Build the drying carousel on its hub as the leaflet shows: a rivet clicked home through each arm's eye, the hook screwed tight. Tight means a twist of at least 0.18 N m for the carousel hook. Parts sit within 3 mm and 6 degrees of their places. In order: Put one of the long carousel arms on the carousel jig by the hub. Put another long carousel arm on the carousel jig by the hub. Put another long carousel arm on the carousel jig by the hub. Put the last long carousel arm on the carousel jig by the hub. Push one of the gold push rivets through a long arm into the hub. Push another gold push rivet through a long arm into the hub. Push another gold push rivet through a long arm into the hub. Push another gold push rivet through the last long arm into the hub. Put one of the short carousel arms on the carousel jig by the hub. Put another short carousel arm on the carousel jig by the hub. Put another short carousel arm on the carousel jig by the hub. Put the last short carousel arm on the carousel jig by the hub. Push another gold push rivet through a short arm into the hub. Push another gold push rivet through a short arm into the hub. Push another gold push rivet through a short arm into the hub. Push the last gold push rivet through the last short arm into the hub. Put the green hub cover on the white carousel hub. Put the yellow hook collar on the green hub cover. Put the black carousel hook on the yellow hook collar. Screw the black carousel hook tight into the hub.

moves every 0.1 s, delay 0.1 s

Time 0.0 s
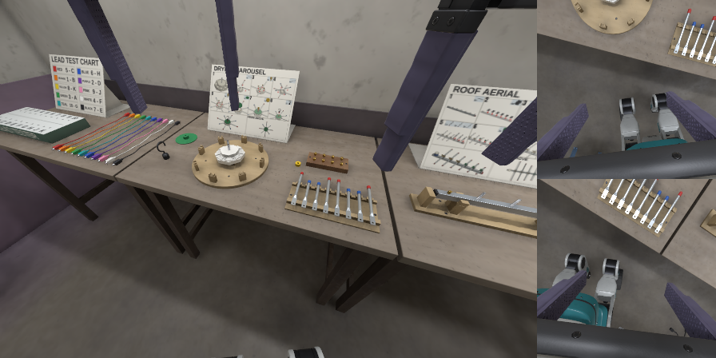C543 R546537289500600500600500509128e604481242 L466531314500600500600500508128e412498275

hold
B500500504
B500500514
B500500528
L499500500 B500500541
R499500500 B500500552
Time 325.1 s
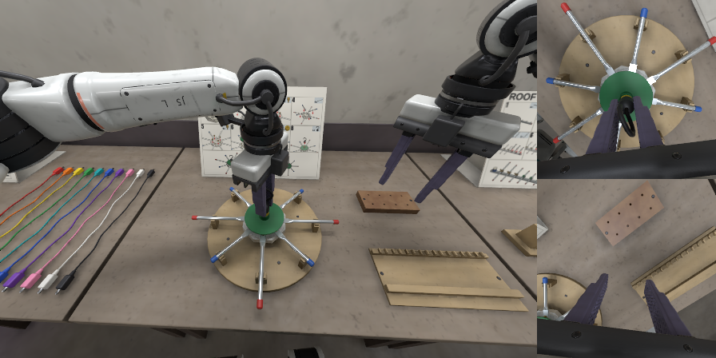C543 R567575314500600500569500427060e622526266 L494591313500600500545500589023e422526291

hold
hold
L500500500500502500500
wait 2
L500500500500501500500
L500500500500502500500
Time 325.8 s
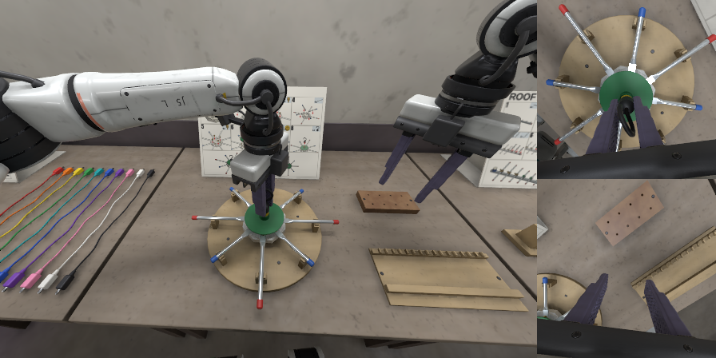C543 R567575314500600500569500427060e622526266 L494591313500600500547500588023e422527291

L500500500500503500500
hold
L500500500500502500500
hold
hold
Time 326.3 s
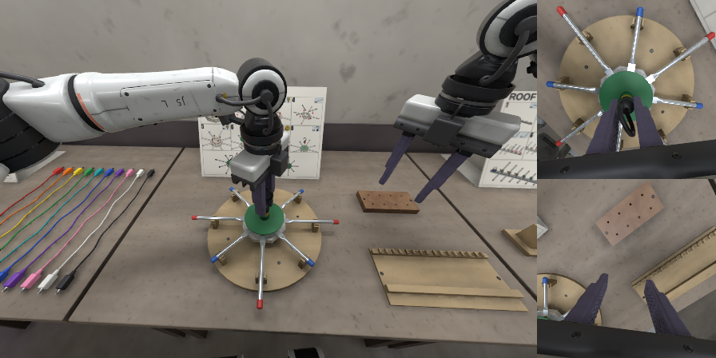C543 R567575314500600500569500427060e622526266 L494591313500600500550500587023e422527291

hold
L500500500500502500500
hold
hold
L501500500500502500500
hold
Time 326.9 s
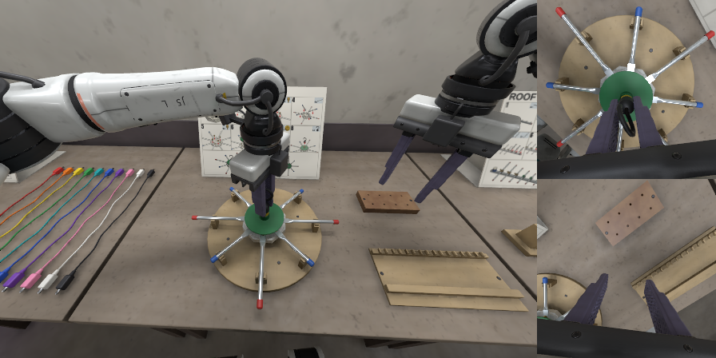C543 R567575314500600500569500427060e622526266 L494591313500600500551500586023e422527291

L501499500500502500500
hold
hold
hold
L500499500500502500500
hold
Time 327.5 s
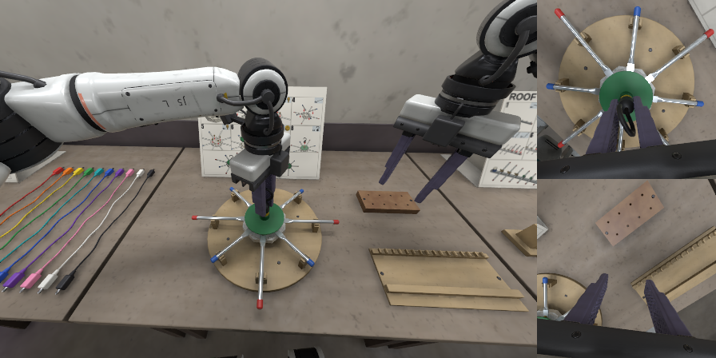C543 R567575314500600500569500427060e622526266 L494591313500600500552500585023e423527291

L501500500500502500500
L501500500500502500500
L501500500500503500500
hold
L500500500
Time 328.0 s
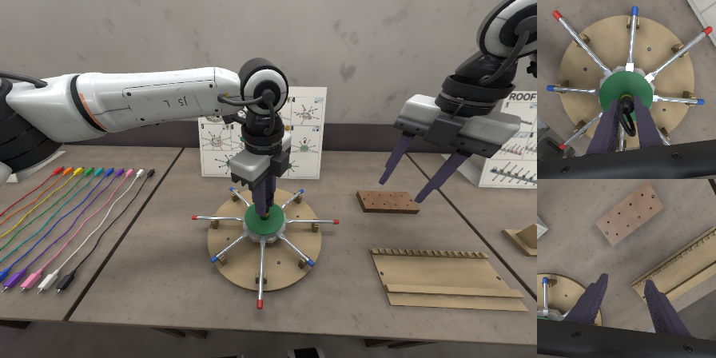C543 R567575314500600500569500427060e622526267 L494591313500600500555500584023e423527291

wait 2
L500500500500502500500
hold
L500500500500502500500
L499500500
L499500500500502500500
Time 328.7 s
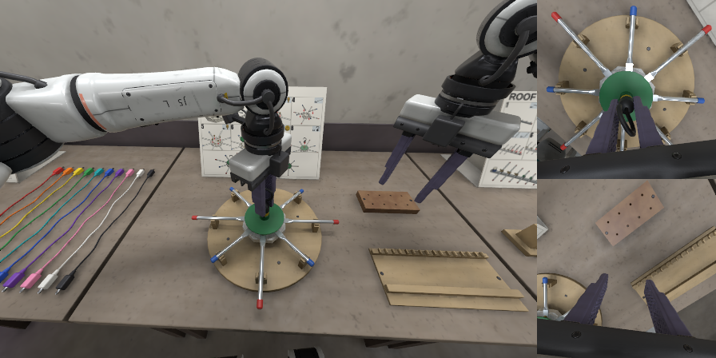C543 R567575314500600500569500427060e622526266 L494591313500600500556500583023e423527291

hold
L500500500500502500500
hold
hold
hold
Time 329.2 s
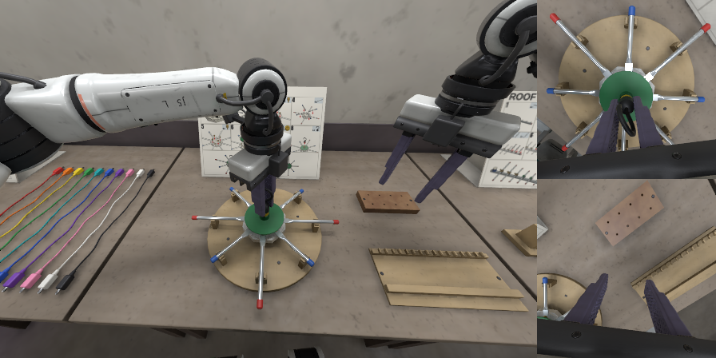C543 R567575314500600500569500427060e622526266 L494591313500600500557500582023e422527291

L500500500500502500500
hold
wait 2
L500500500500502500500
hold
hold
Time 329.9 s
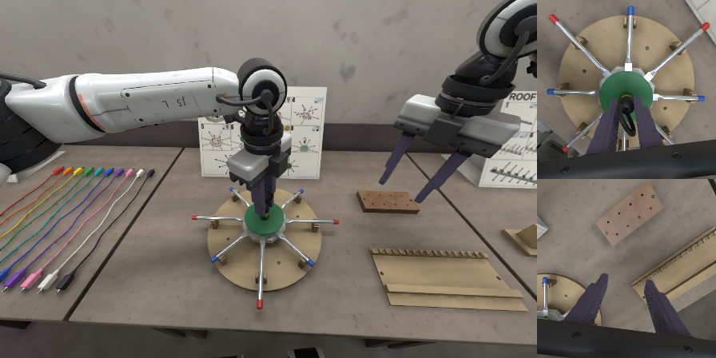C543 R567575314500600500569500427060e622526266 L494591313500600500558500581023e422527291

hold
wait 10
L501500501500501500539
hold
hold
hold
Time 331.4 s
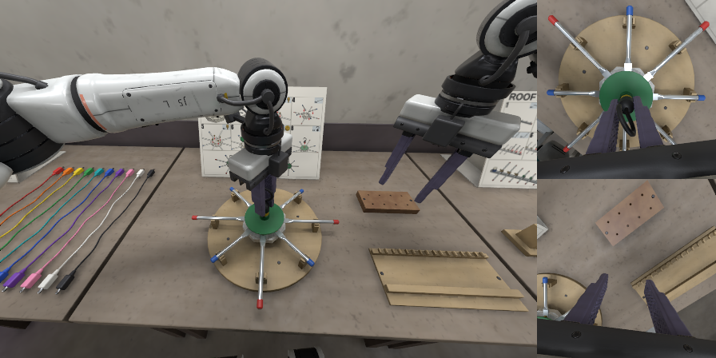C543 R567575314500600500569500427060e622526267 L494591313500600499559500581025e423527291

L500500500
hold
hold
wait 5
L499491500
L499481501
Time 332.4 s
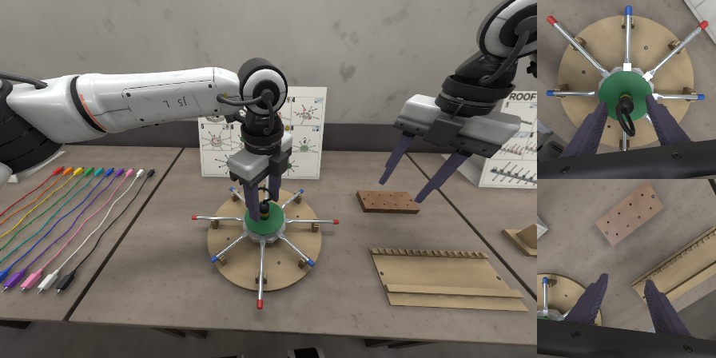C543 R567575314500600500569500427060e622526266 L494591313500600500560500580062e423527291

L500475501
L501473501
L501469501
L500465500
L497462499
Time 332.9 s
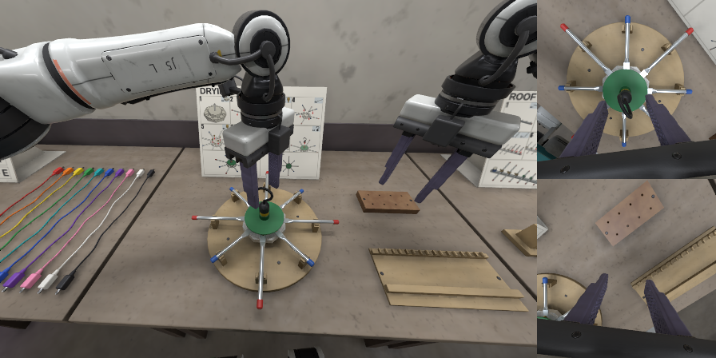C543 R567575314500600500569500427060e622526266 L494577314501600500560500580062e424521290

L491464497
L476477493e480485490
L462492489e463485484
L456499488e458492483
L457500489
